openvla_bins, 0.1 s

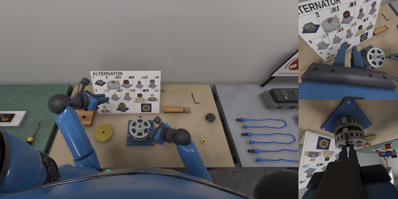R 6 172 737, -57 7 82, -56 70 -44, 9. L -230 -6 693, 42 -10 90, 80 50 -32, 20. Base. Camera 848, 0 -54 -84

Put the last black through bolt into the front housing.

128 131 132 128 128 128 0 128 128 128 128 128 128 55 128 128 128
